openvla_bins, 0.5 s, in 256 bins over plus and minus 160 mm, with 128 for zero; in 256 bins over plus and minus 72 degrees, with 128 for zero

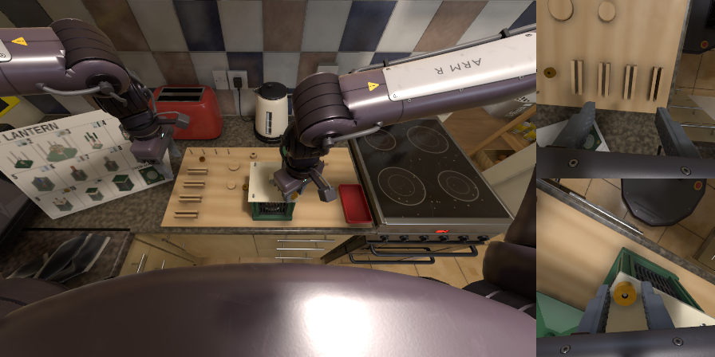R 69 43 490, 0 54 84, -84 46 -29, 34. L -271 -42 506, 0 53 85, 0 85 -53, 66. Base. Head 0 57. Camera 627, 0 -54 -84

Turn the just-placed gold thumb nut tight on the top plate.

128 128 128 128 73 43 78 128 128 128 128 128 128 153 128 128 128 128 128
